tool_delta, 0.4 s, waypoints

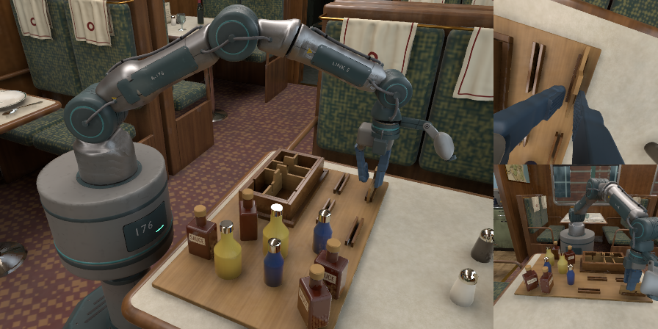R 327 555 876, 0 100 0, 89 0 -46, 19. Base. Camera 619, -1 50 87, 100 1 0

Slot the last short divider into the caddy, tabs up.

R500499517500500500481 B500500500
